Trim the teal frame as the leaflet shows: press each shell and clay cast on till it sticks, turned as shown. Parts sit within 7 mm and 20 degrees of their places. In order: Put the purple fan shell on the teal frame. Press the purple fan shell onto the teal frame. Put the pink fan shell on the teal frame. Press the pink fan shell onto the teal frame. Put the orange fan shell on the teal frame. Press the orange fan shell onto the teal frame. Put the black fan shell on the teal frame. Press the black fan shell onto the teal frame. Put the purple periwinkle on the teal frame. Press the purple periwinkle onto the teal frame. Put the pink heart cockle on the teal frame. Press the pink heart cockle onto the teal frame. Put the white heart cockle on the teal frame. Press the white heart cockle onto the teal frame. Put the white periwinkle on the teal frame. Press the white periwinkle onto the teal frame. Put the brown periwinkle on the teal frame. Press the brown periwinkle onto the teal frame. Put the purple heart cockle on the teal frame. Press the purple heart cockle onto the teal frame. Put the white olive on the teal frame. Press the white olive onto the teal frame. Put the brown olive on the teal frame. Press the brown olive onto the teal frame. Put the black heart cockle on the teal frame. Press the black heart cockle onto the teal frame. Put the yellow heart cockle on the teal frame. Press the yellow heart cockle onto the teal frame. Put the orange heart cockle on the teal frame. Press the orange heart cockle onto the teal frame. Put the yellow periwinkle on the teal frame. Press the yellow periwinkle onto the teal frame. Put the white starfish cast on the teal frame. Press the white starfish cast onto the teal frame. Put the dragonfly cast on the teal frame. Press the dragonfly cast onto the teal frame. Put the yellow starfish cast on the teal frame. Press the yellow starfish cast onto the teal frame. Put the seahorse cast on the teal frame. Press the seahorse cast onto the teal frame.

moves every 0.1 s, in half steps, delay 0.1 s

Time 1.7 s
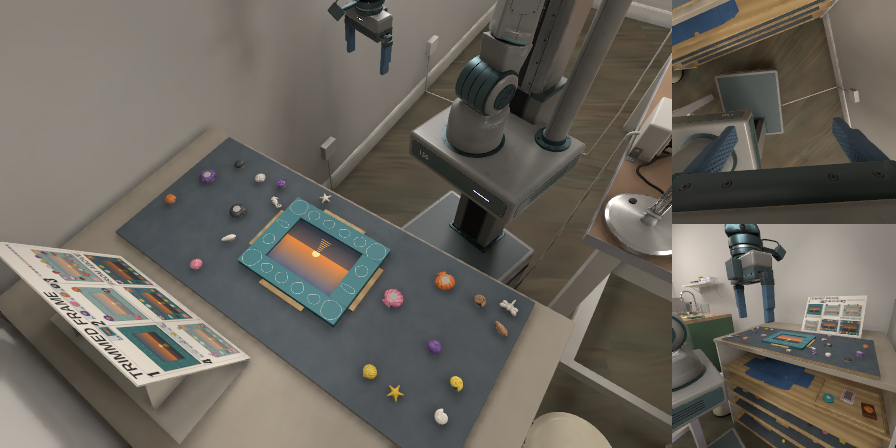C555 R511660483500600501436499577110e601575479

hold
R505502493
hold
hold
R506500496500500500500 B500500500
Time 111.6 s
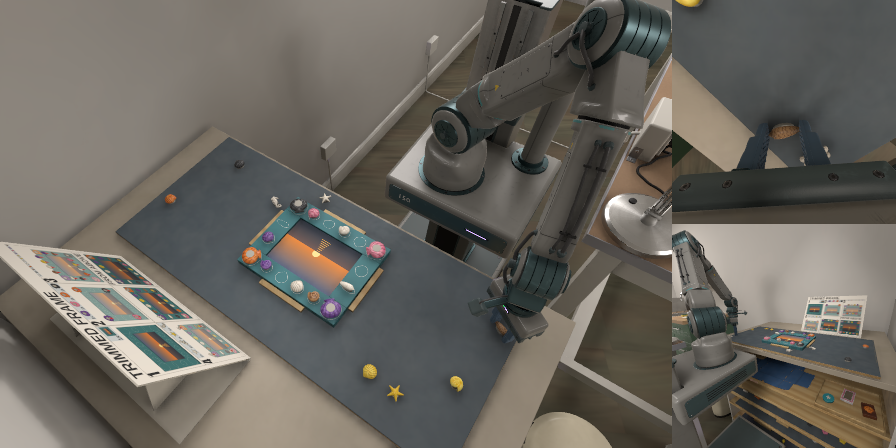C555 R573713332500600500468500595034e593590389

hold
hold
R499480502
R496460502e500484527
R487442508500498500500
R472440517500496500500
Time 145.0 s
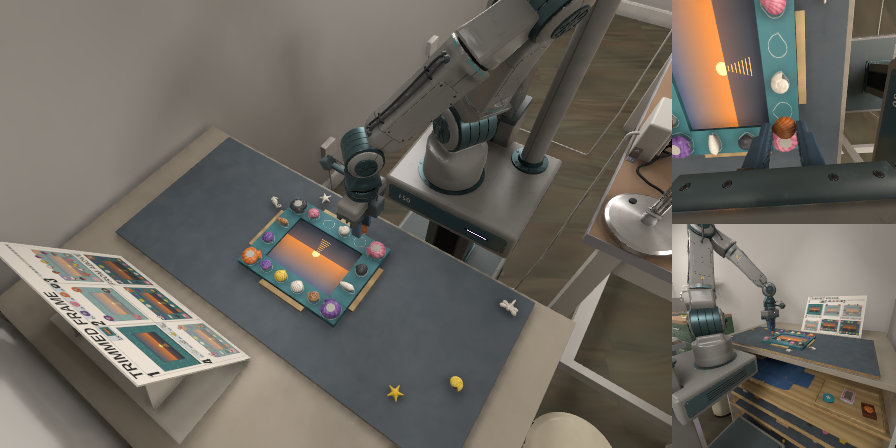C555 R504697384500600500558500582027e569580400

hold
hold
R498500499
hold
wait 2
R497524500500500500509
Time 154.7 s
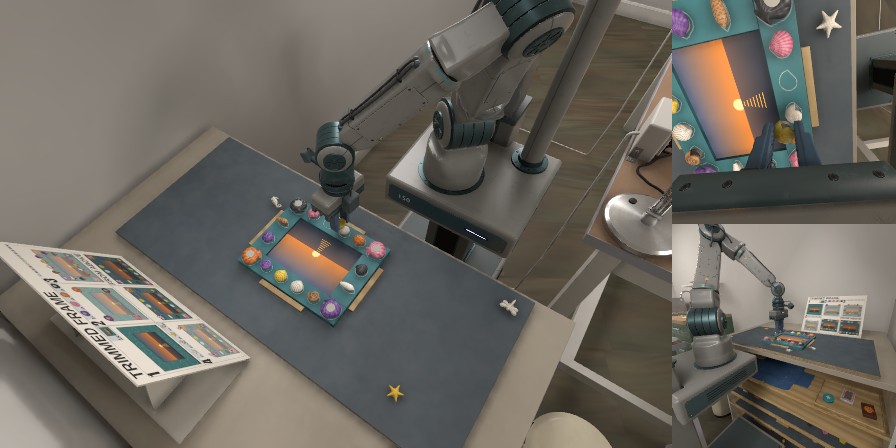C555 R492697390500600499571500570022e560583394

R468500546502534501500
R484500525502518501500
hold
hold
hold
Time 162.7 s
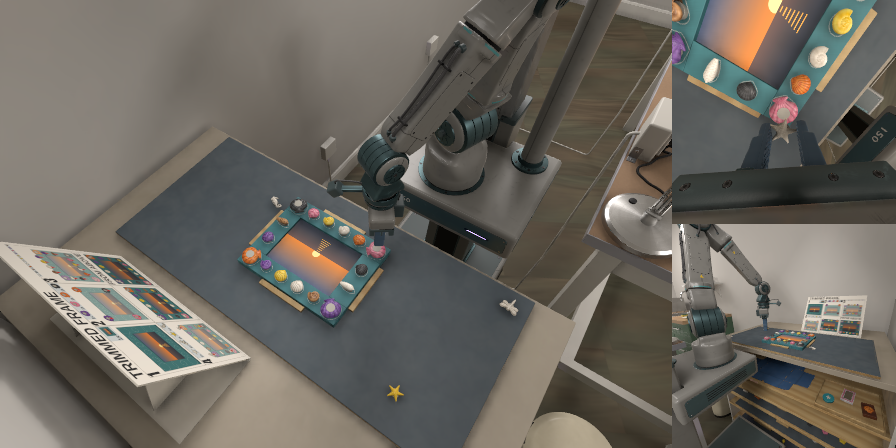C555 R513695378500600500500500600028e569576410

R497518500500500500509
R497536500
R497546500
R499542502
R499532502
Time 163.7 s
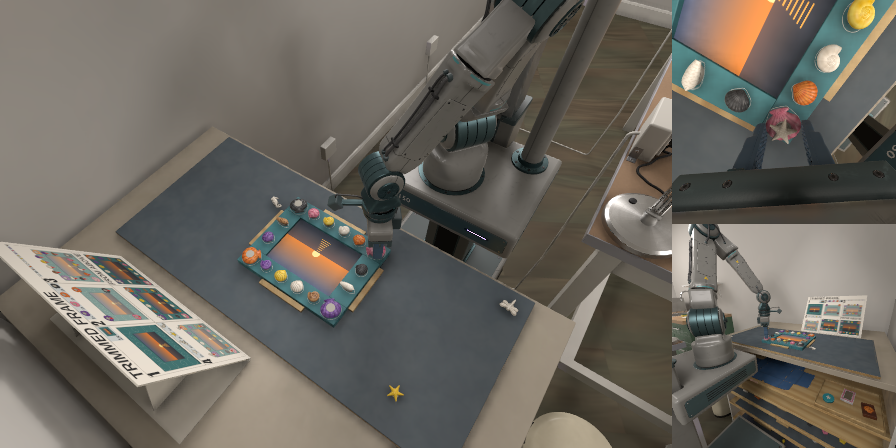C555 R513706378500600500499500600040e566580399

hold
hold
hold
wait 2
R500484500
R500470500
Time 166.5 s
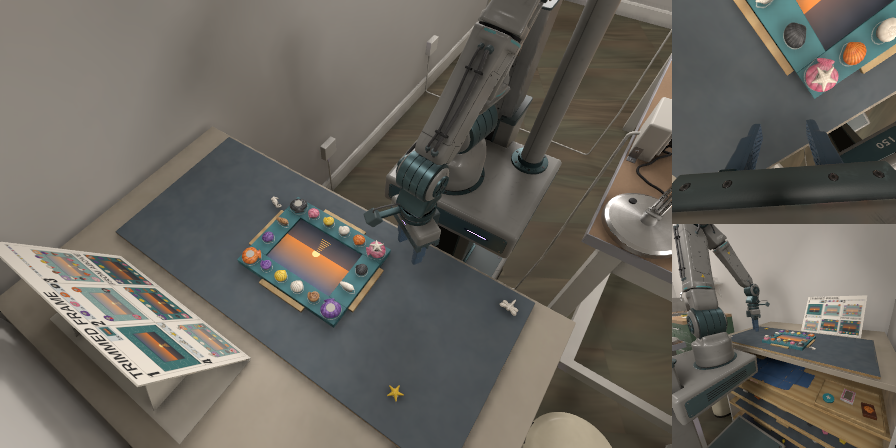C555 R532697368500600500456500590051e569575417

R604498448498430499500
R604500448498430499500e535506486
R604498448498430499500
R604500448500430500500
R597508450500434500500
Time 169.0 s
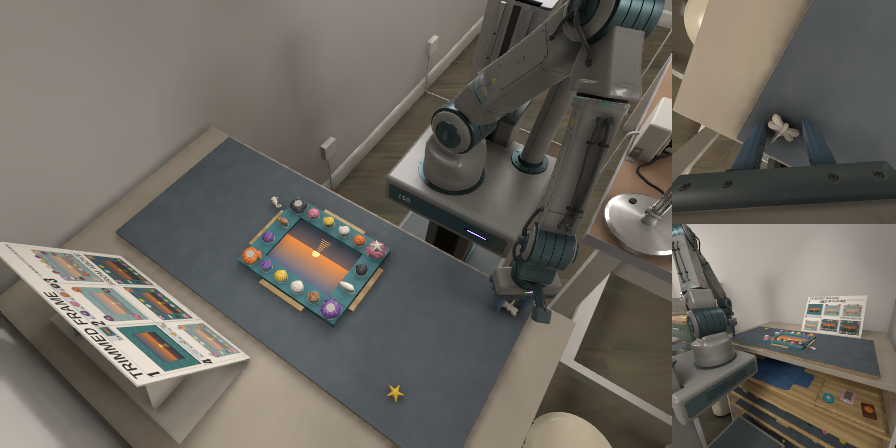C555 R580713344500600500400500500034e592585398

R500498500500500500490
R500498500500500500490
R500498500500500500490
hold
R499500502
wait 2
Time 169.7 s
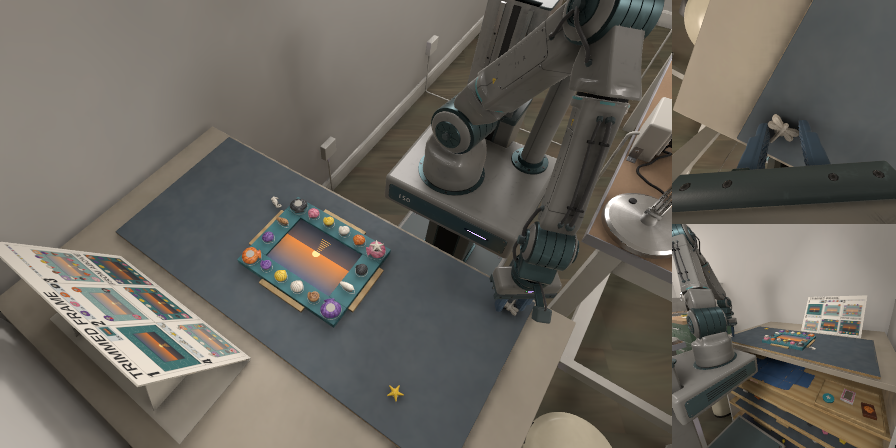C555 R580713344500600500400500500034e591585398

hold
hold
R500480500
R497460500
R484438501501496498500
R470432500501492498500
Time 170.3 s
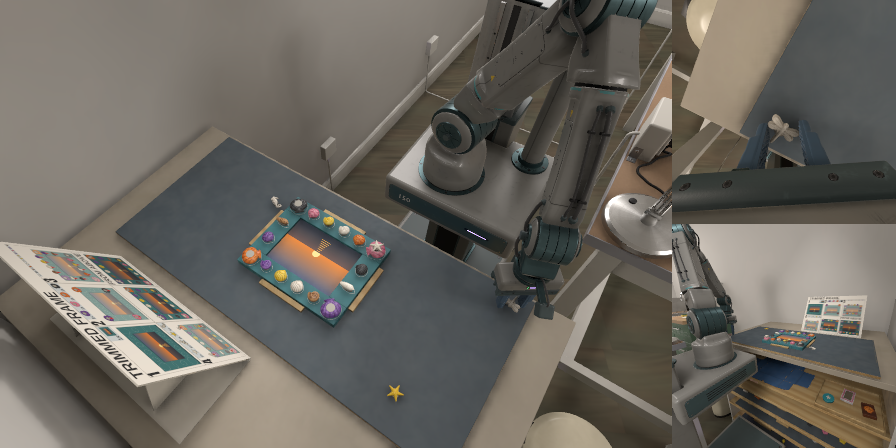C555 R579708344500600500400500500034e590583401

R447440498500484500500
R426456500499478502500
R407472498500474500500
R395484497500470500500
R390494498499468502500e474502478
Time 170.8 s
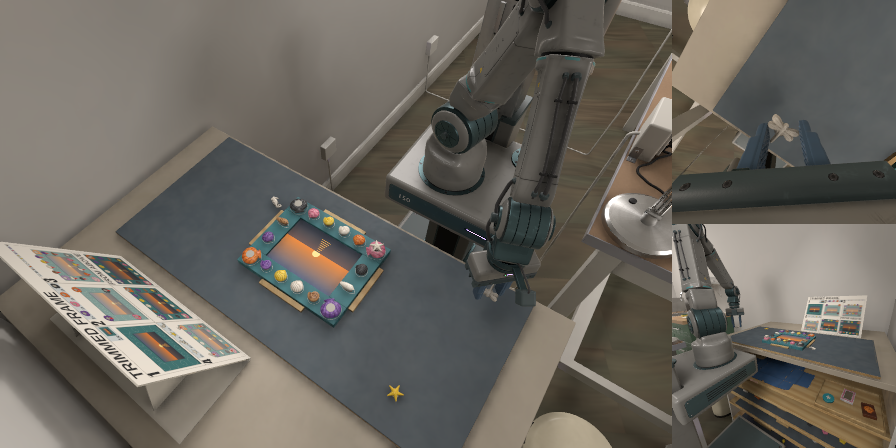C555 R562696344501600500402501482034e579578408

R390500498499468502500e476506472
R390500498500468503500
R388500496500468503500
R390500498499468502500
R391500499500468500500
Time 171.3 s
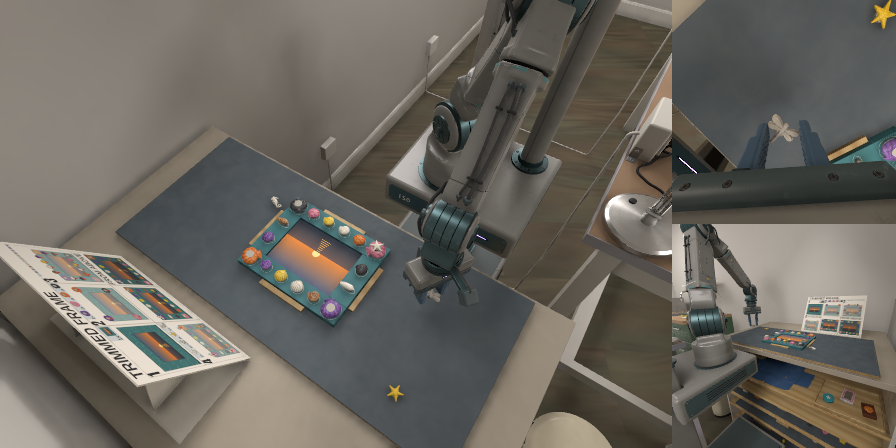C555 R534695343500600500411500455034e571580401

R390500498500468500500
R390500498499468502500
R390500498499468502500
R391498499499468502500e450522463
R397500498499470502500
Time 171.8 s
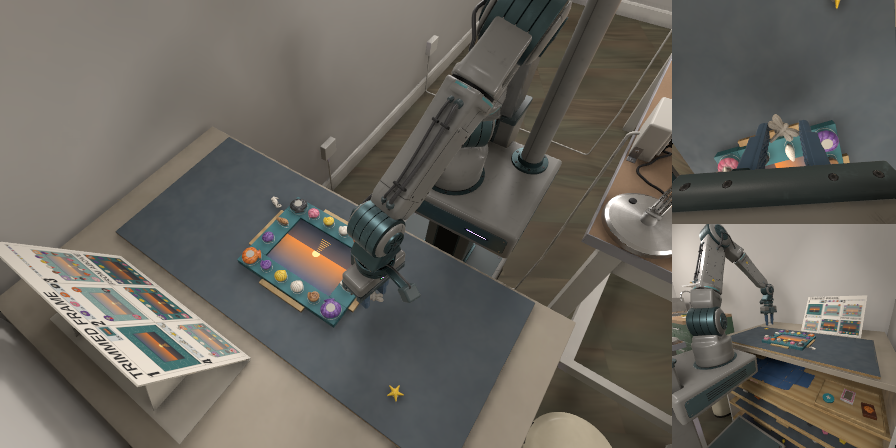C555 R506696342501600500427501432034e559584392

R408500499499472502500
R427500501500478500500
R448498499500486500500
R471500499499492502500
hold
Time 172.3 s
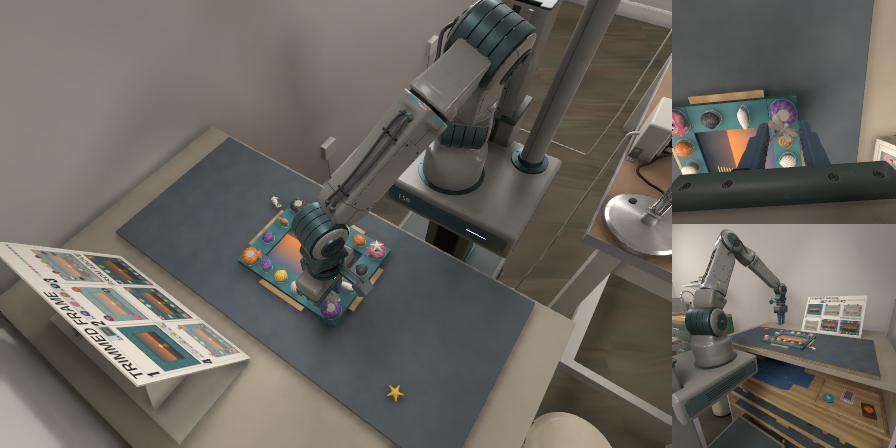C555 R487696342501600500441501419034e547589385

hold
hold
hold
R503516500502500501509
R504534498
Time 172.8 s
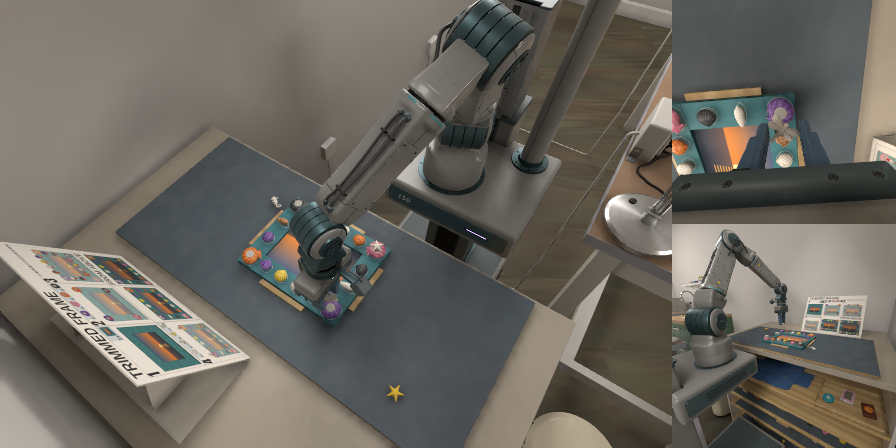C555 R487696342500600500442500419034e547589385

R504546498
R502542501
R502532501
R501522498
R500510500
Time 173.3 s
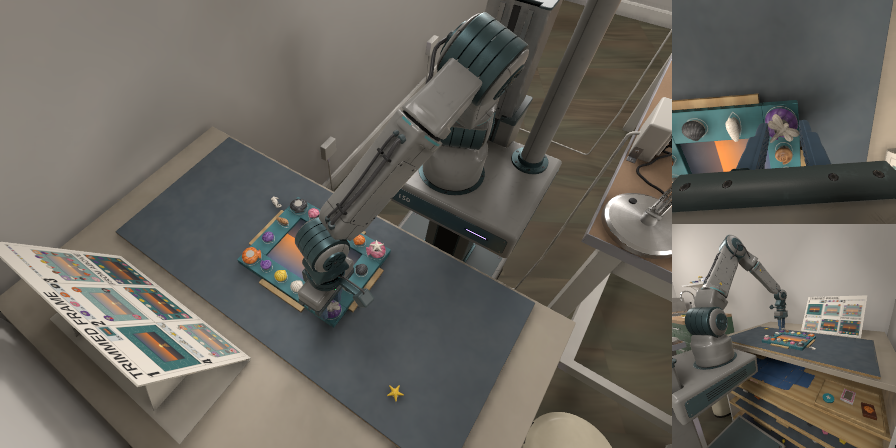C555 R487705341500600500442500419035e545592381

R499502502500500500510
R499502502501500498509
hold
R500500500
hold
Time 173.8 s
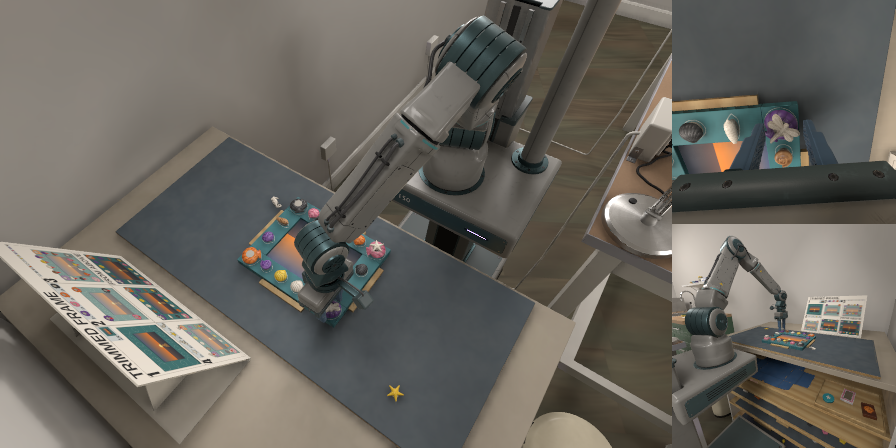C555 R487706341500600501442501419044e544593380

hold
R500486500e509496504
R500472500e513492510
R500474500e510490510
R500488500500500500460e504494505
R500500500500500500460
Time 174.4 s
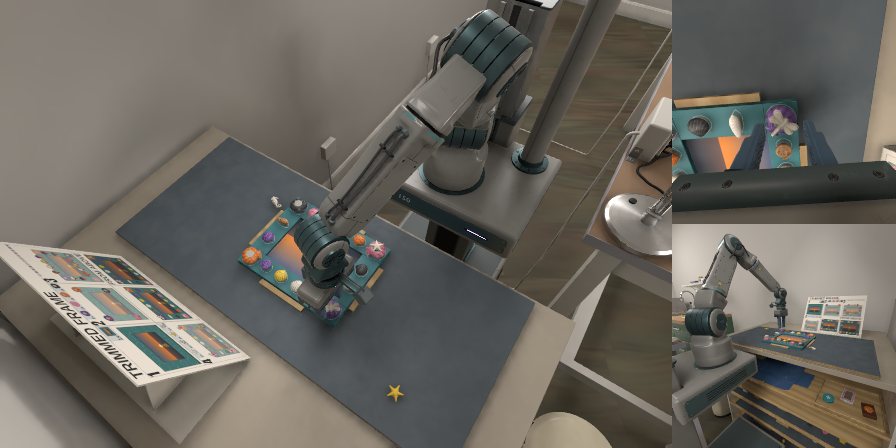C555 R487702341500600501442501419044e546591382

R500504500500500500460
R500506500500500500489
R500510500
R500512500
R500510500
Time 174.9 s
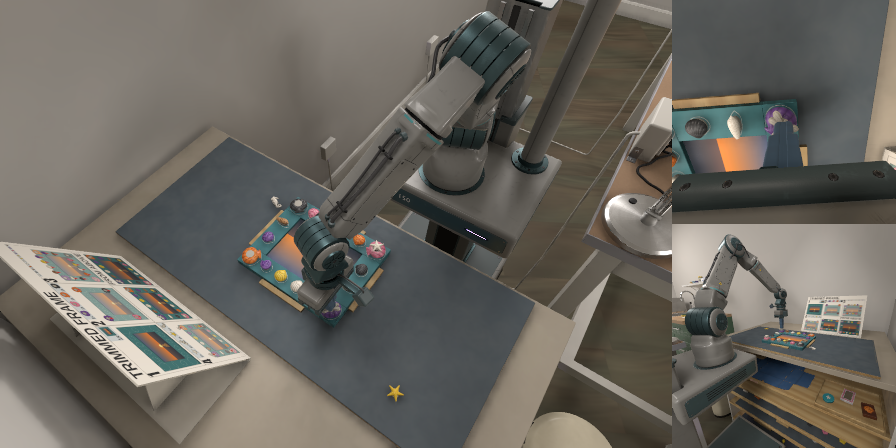C555 R487704341500600501442501419000e546592381

R500506500
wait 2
R500488500
R501470498500502500500
R507464490500508500500
R516474482500518500540
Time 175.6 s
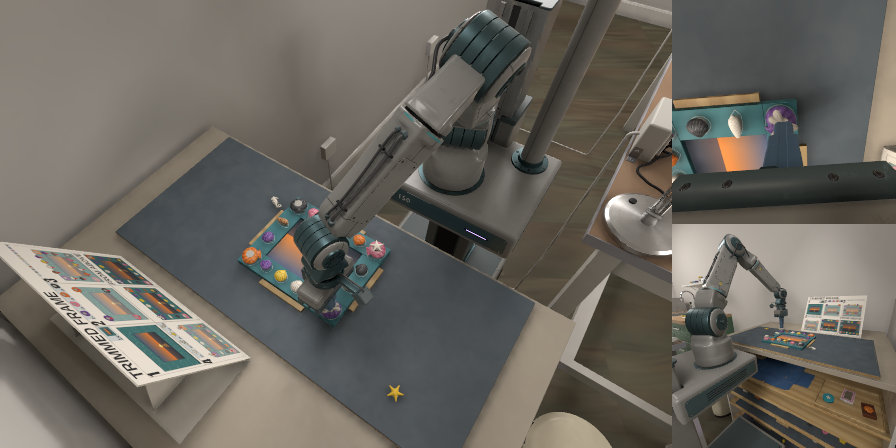C555 R487701341500600500441500419000e546591382

R527484463500532500540
R538488449500544500540e537510477
R549494437500554500500e544518468
R555498429500562500500e546522462
R558498426498566499500e546526462
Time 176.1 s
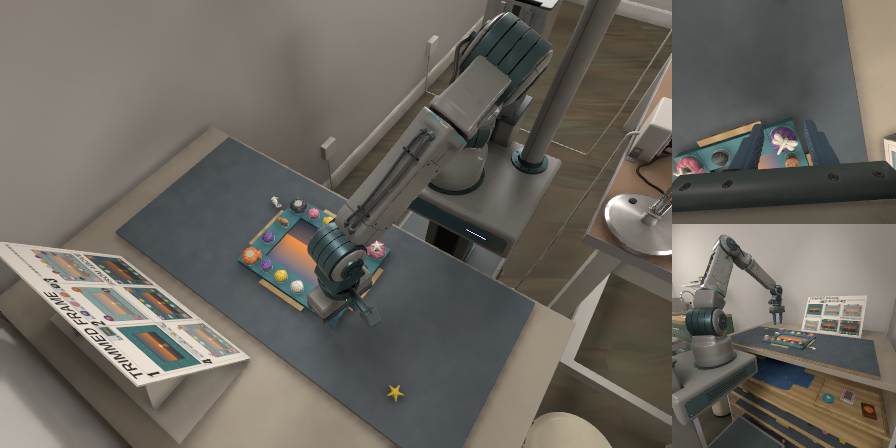C555 R495697331500600501420500440046e553592379

R556500427498566499500
R556500427500566500500
R555502426501566498500
R554508431501562498500
R548516439500554500500
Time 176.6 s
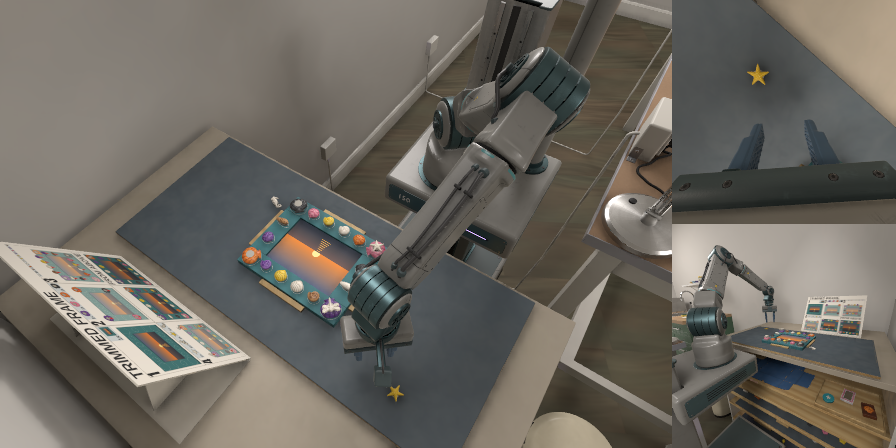C555 R510697313500600500400500494046e565599370

R539524451500544500500e531536468
R526528465498532499500e523532472
R513520480498516499500
hold
hold
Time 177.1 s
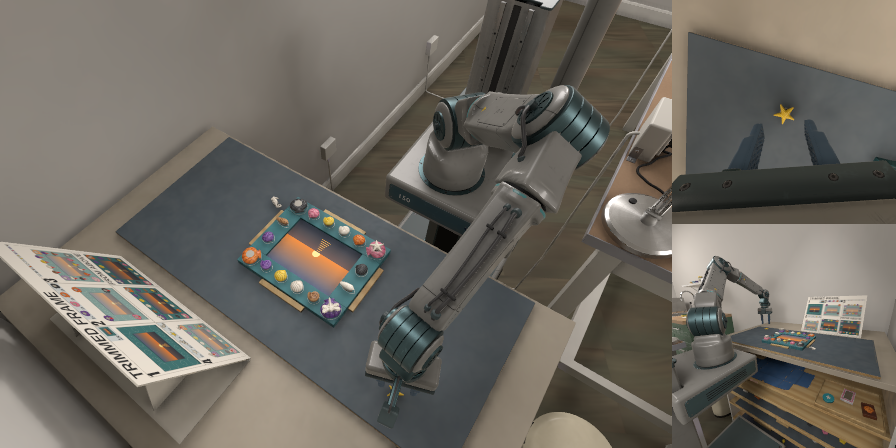C555 R519702301500600501404500528046e572608362

R499500502500500500500
hold
R499516502
R499542502
R499558502
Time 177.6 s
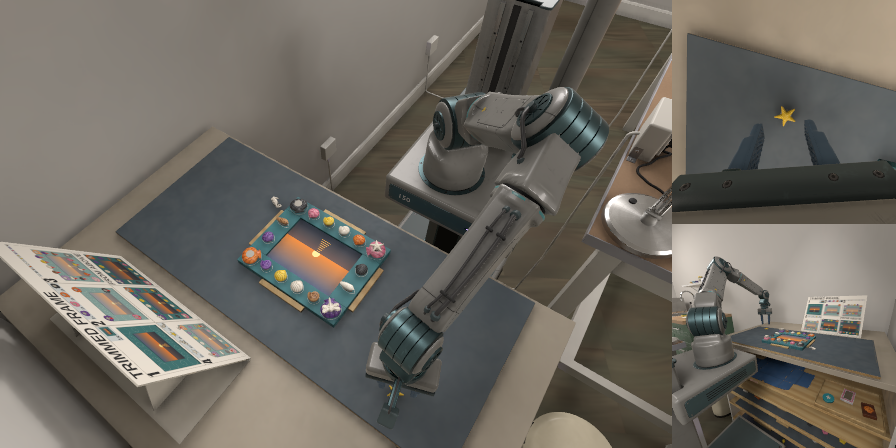C555 R519704301500600500404500528046e571608362

R499550502
R500530500
R499514502
R500506500
hold
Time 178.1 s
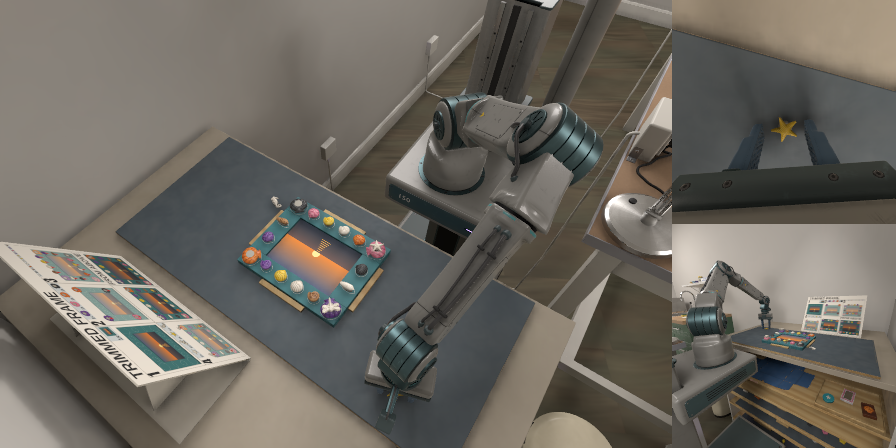C555 R518713302500600500404500528046e570612359

R500500500500500500460
R499500502500500500460
R499500502500500500460
hold
hold
R500498500500500500490
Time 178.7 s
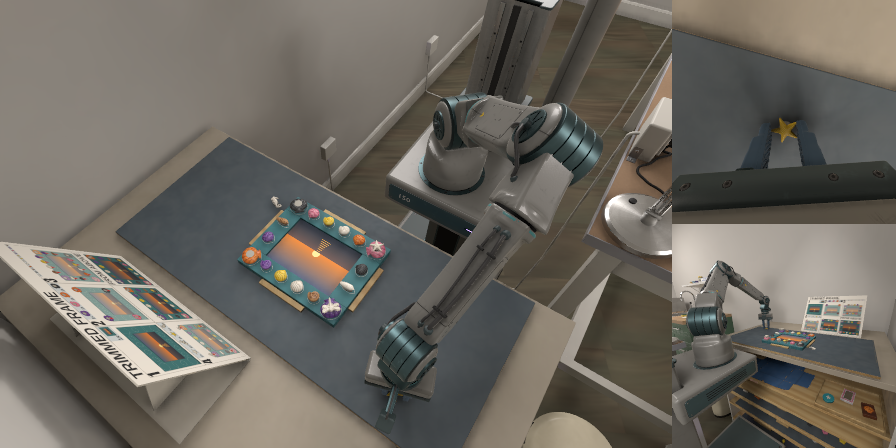C555 R518713302500600500404500528028e570612359

R500498500500500500490
R500500500500500500490
hold
hold
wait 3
R500480500
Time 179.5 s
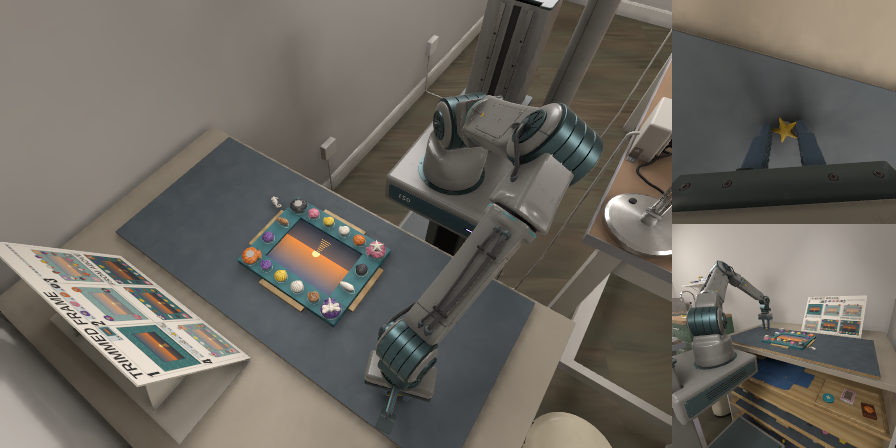C555 R518713302500600500404500528028e570612359

R500458503499502502500
R494436515499508502500e509470524
R487430530500514500500e509464532
R476440552501526498500e504460535
R467454571501534498500e501460536
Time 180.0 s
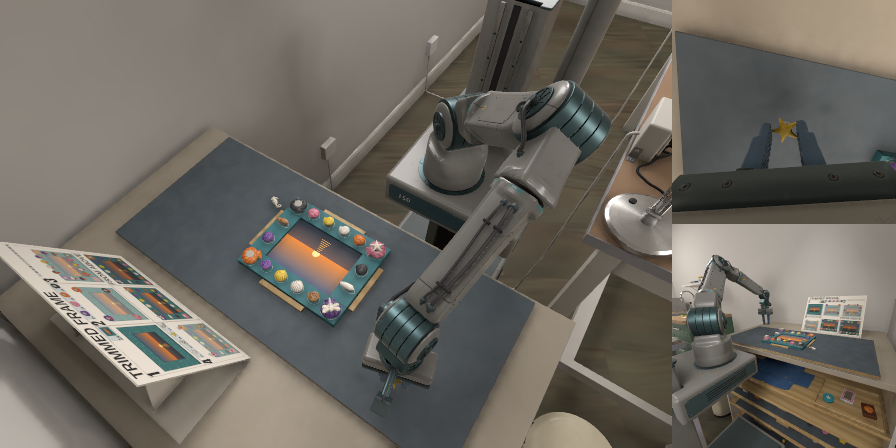C555 R517701306500600500406500535028e572606363

R460472587500544500500e501464536
R454484598500548500500e497466535
R452494604500552500500e493472530
R451498606501552498500
R452502604503552500500
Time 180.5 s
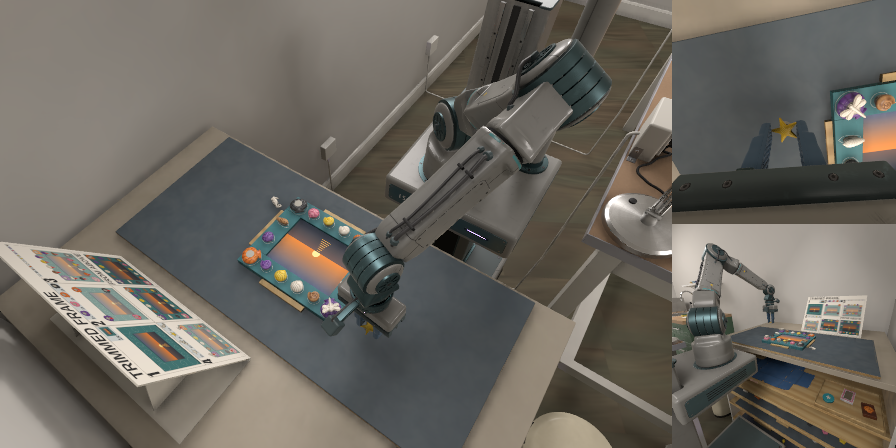C555 R506695329500600499428501569028e571597373

R452502604503552500500
R452500604500552500500e485488514
R451500606500552500500
R452500604500552500500
R452500604502552501500
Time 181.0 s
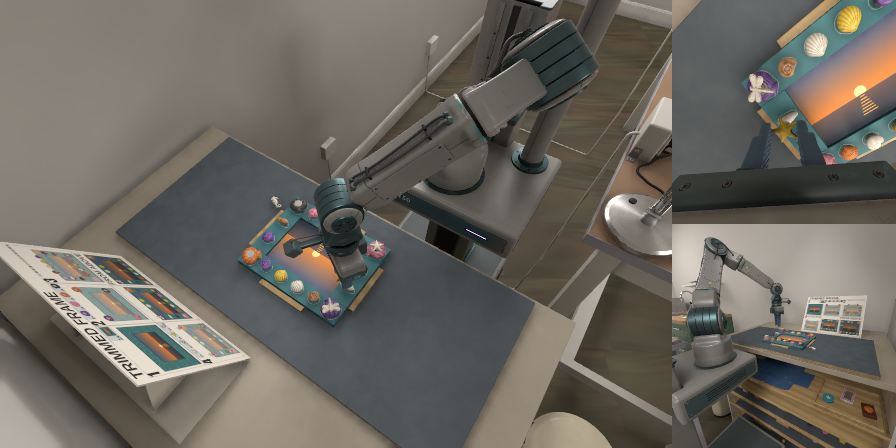C555 R493695355500600500466500594028e567593377

R451500606502552501500
R451500606501552498500e464504498
R452500604501552498500e458508493
R451500603500552500500e452508494
R452500604502552501500
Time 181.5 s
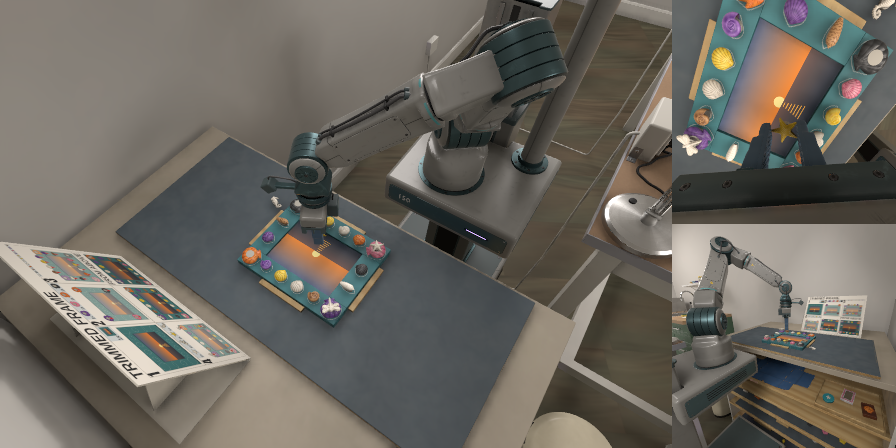C555 R481695382500600500512500599028e558592379

R452500604502552501500
R456500597500548500500
R460500587500544500500
R467500571500534500500e451516499
R476500549502524501500e465514497
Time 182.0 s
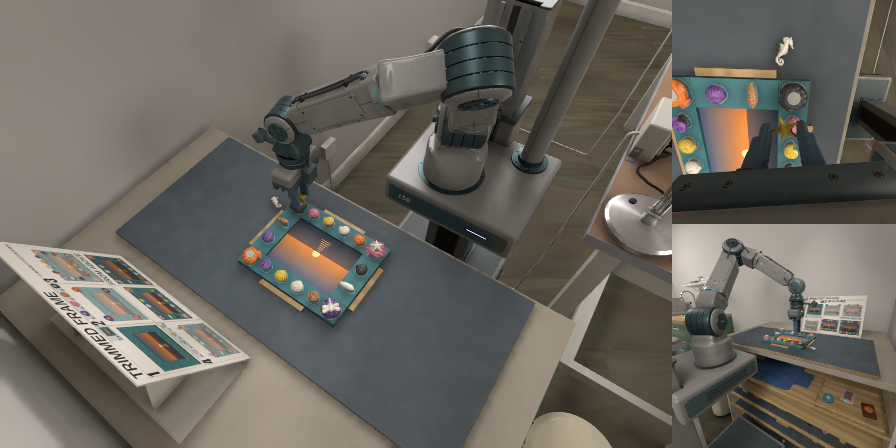C555 R470695406500600500552500586028e543594379

R488500526502514501500
hold
hold
hold
hold
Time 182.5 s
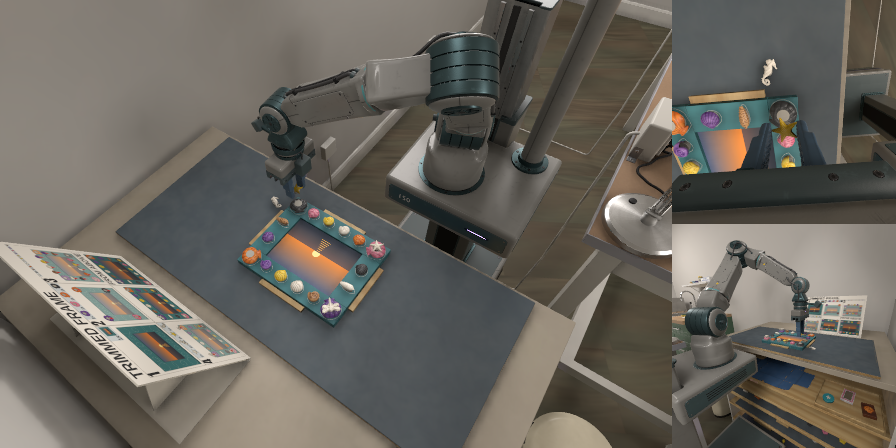C555 R467695411500600500559500581028e538596379

R501518498498500499509
R501536496
R500546497
R500542497
R500532500500500500509
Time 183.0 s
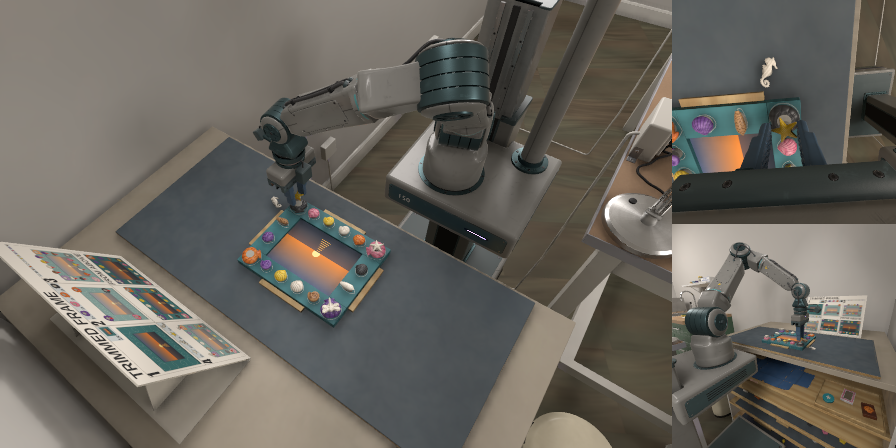C555 R467702410500600500559500581029e535598378

R500522500
R500510500
R501506498500500500510
R503504500500500500508
hold
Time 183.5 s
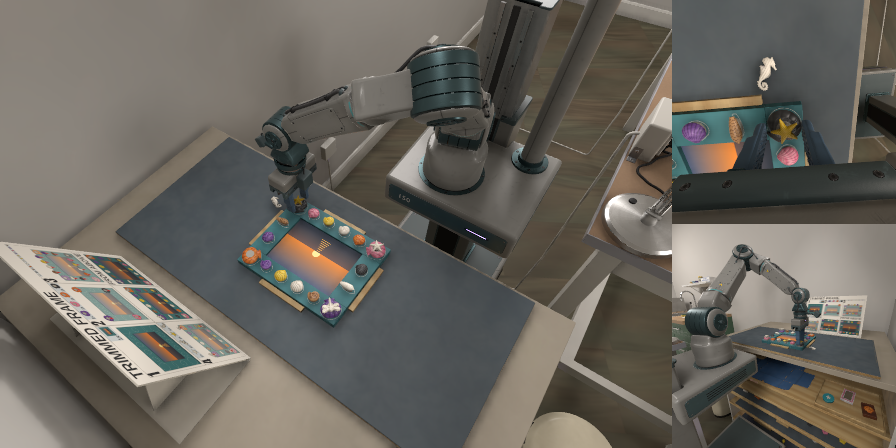C555 R467707410500600500559500581040e533599377

R500498500
hold
hold
hold
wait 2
R500484500e510498497
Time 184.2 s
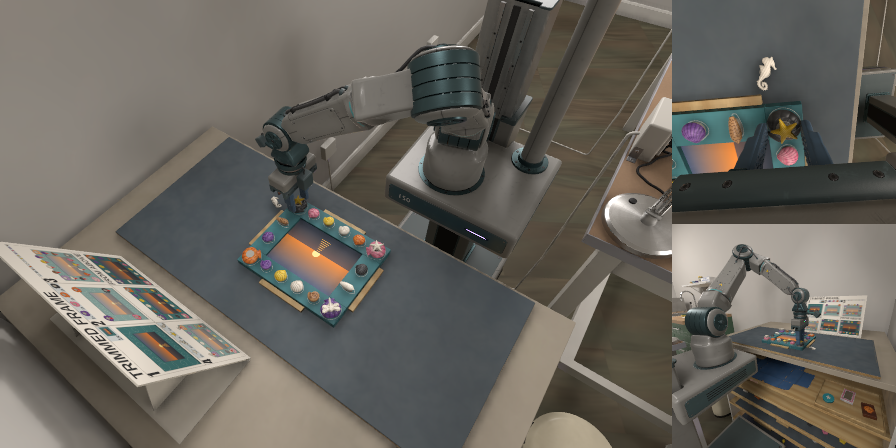C555 R467706410500600500559500581038e533599377

R500468500
R500470500
R500486500500500500463
R499500502
R500504500
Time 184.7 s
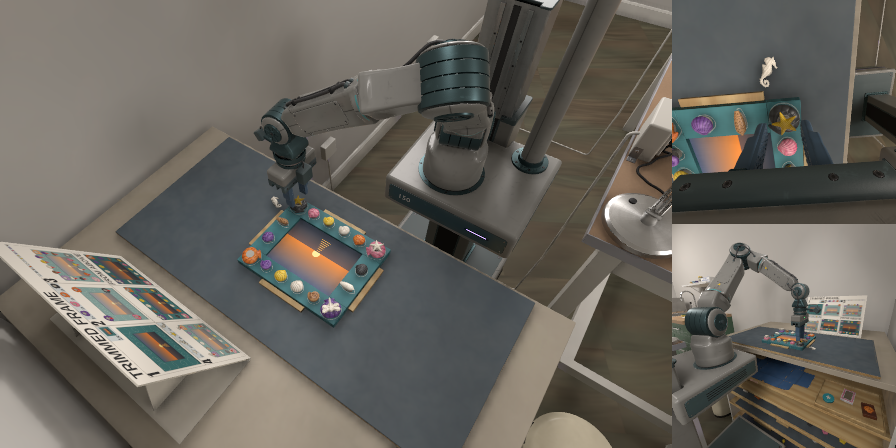C555 R467702410500600500559500581026e536598377

R502508501
R500510500
R500512500
R500510500
R500510500
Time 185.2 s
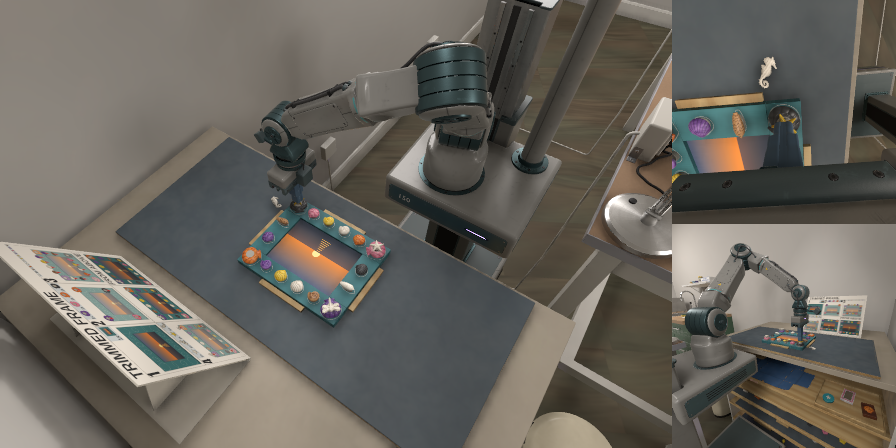C555 R467703410500600500559500581000e535598377

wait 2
R500492500
R499474502500502500500
R487466508500514500500
R472474514500528500535
R448492523501548498500e453538480
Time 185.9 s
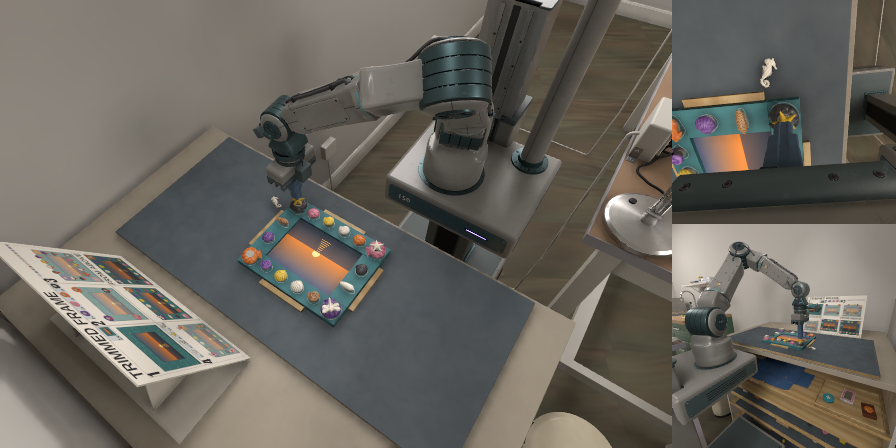C555 R467699411500600499562501579000e536597378

R434504528500564500500e435552477
R440518527500562500500
R454526521500546500500
R474520511500526500500
R489508504
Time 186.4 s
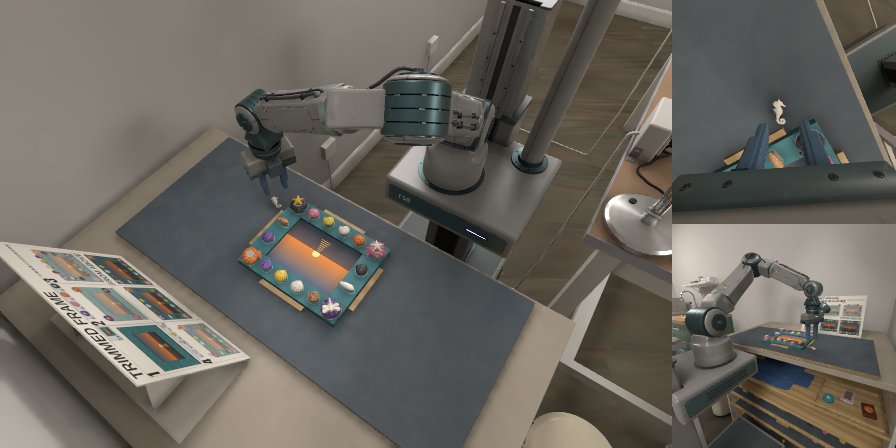C555 R453701417501600500590499544035e522608374

hold
hold
hold
R501528498
R501554498500502500500
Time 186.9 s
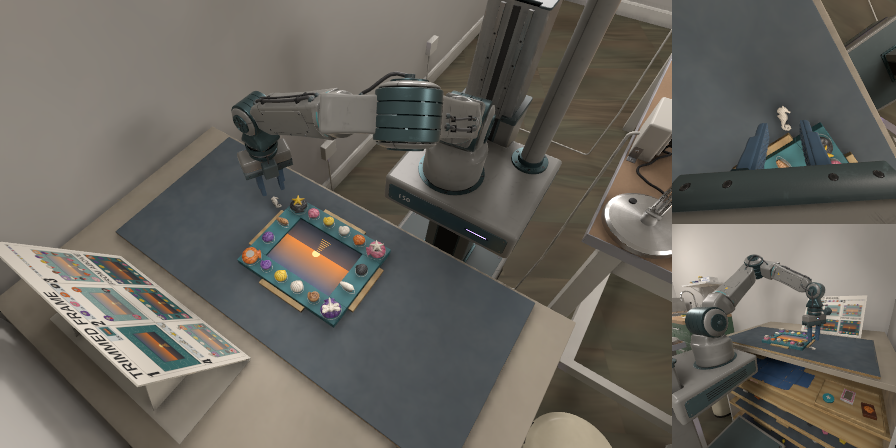C555 R452702417500600500592500540035e521609374

R500560500
R498542499e484524491
R500522500
R500510500
hold
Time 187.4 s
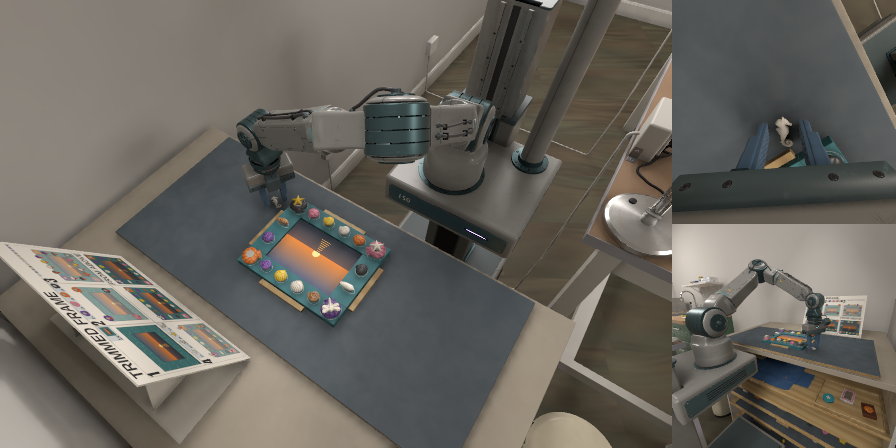C555 R452713417500600500592500539035e517614372

hold
R500500500500500500465
hold
hold
hold
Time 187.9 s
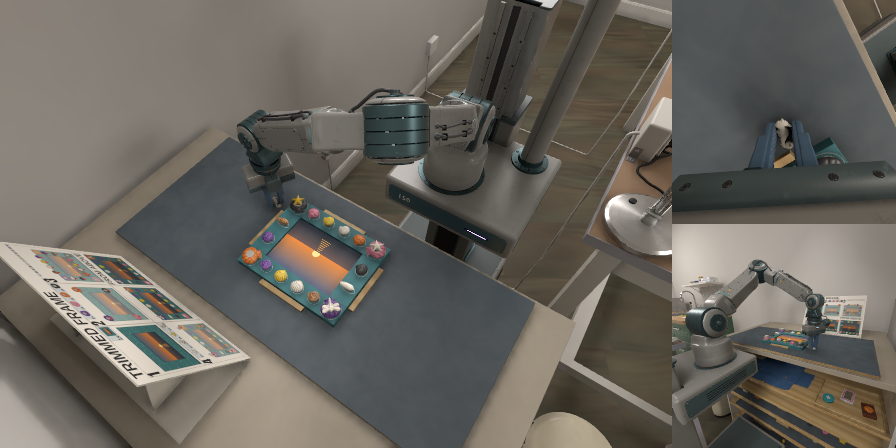C555 R452713417500600500592500539018e516614372

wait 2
R500480500
R500458500
R501438496499490502500
R498432489500480500500
R496438479500464500500e530470510
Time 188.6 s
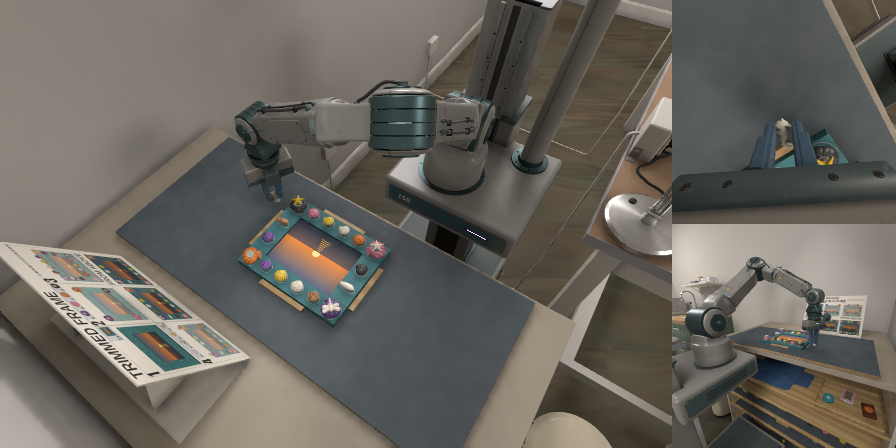C555 R452708417500600500592500539018e519610374

R493454472500452500500e524476508
R492472464500440500500
R490484463500432500500
R490494460500428500500
R490498460502428501500
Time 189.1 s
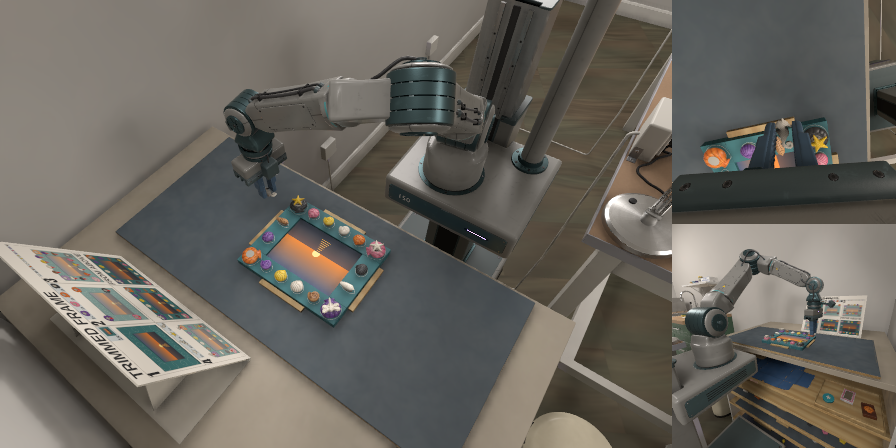C555 R450696409500600500565500576018e525603377

R491498458500428503500e506488509
R491500458500428500500e504492508
R490500460500428500500e500492510
R488500459500428500500e498490513
R490498460499428502500e498490513
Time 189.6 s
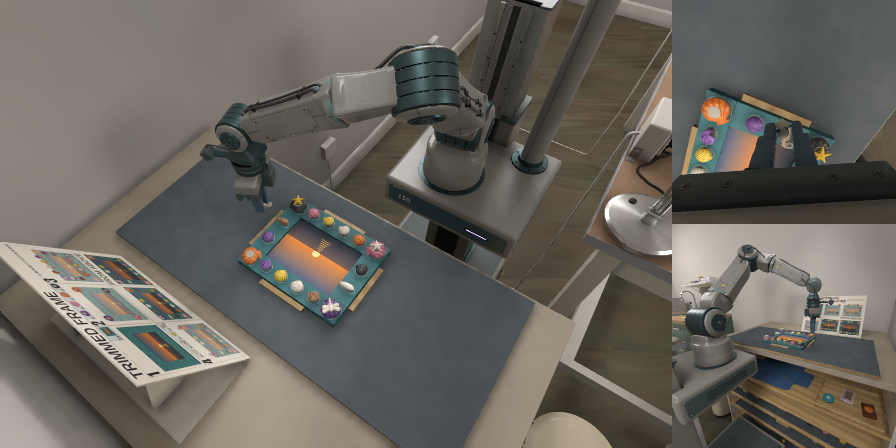C555 R448695399500600500507500600018e526600380

R491498458499428502500
R490500460500428500500
R488500459502428501500
R490500460502428501500
R491498458499428502500e494498505
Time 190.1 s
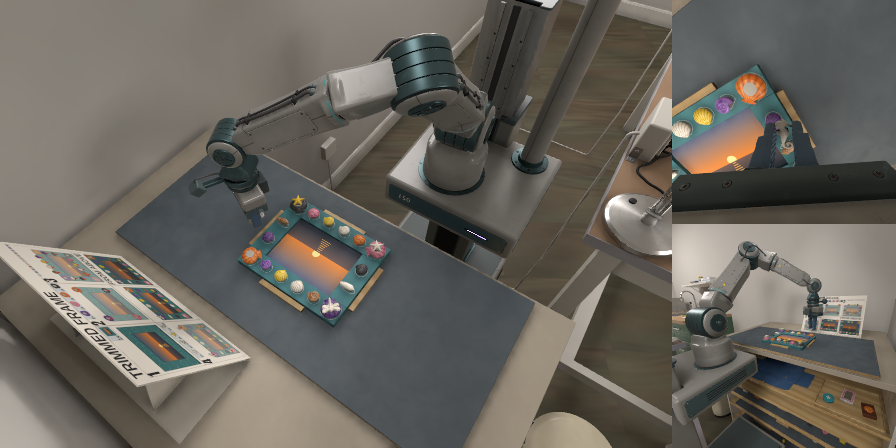C555 R445695389500600500446500584018e525598383

R490498460500428500500
R490500460500428500500
R491500461500432500500
R492498467499440502500
R495500474499454502500
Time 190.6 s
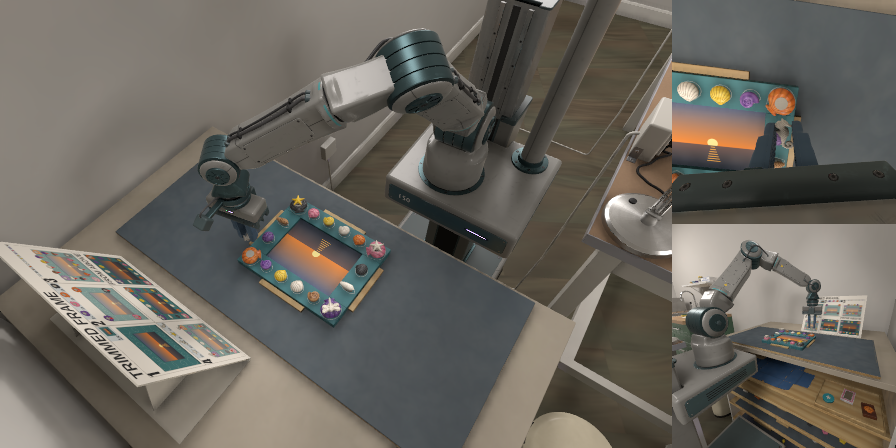C555 R443695378500600500407500536018e523598385

R494500481500466500500
R497500490500482500500
hold
hold
R500500500500500500500
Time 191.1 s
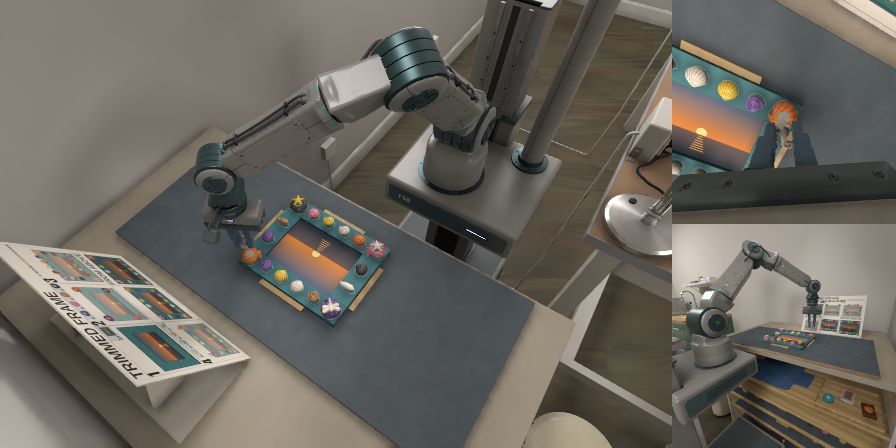C555 R442695374500600500401500510018e521598386

hold
R500510500500500500509
R499528502500502500500
R499542502
R499546502500504500500e489522482
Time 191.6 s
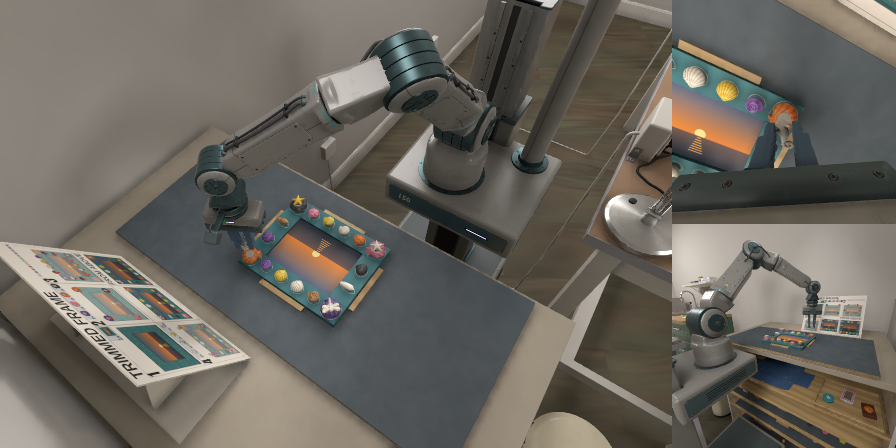C555 R442698374500600500401500510018e520599385

R502538501e492520484
R500528500e493514490
R499514502e494506498
R499506502e497502498
R500502500502500501510
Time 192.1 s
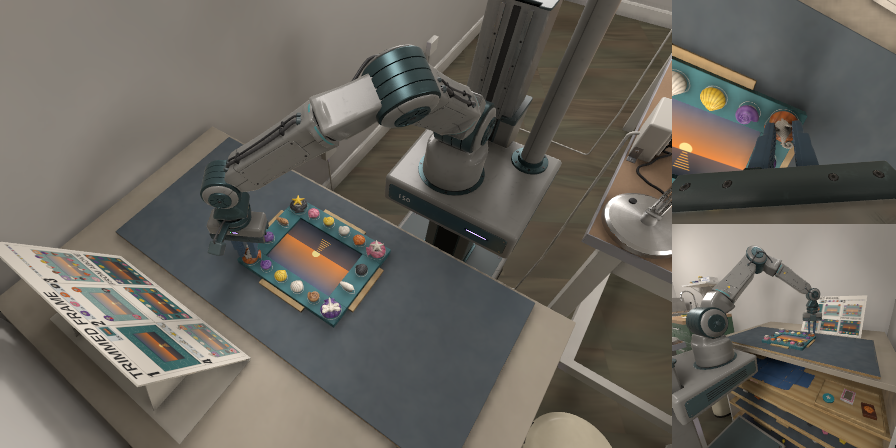C555 R442706374500600500401500512019e518603383

R500502500502500501509
hold
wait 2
R500500500
hold
hold
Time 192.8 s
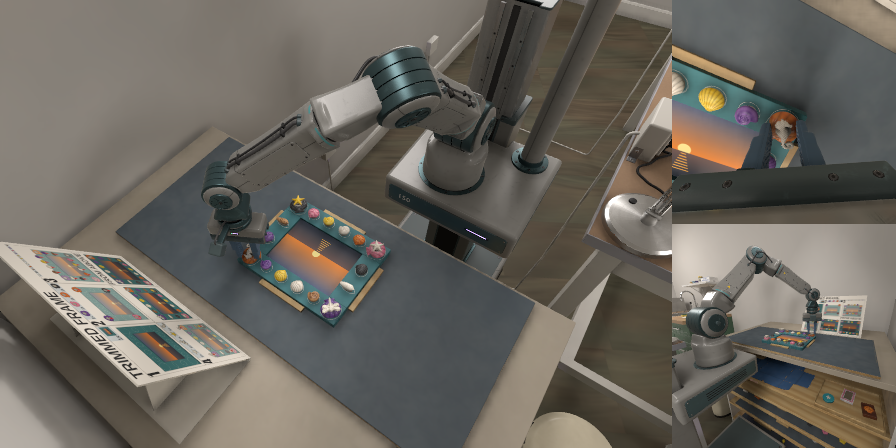C555 R442706374499600500401499512028e518603382

R500484500
R500470500
R500472500
R502486501501500498473
R500498503
R501504506
